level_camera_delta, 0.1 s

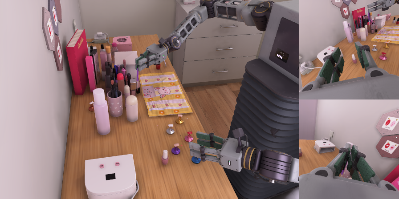R -39 556 993, -63 3 -77, -77 -7 63, 6. L 163 627 588, -80 23 55, 56 0 83, 44. Camera 1520, 0 60 80, 100 -1 0

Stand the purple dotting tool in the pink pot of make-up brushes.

R489487494489513506497 L500500500
